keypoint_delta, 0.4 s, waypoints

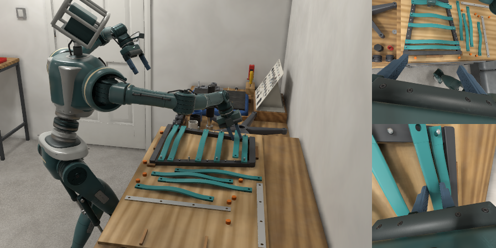R 261 764 1698, 41 91 -6, 91 -41 -11, 26. L -196 481 1819, 53 80 -28, -39 -7 -92, 110. Base. Camera 1641, 1 38 92, 100 -3 0

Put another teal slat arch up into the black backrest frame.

R500510500524490497477511502 L500500500 B500500500
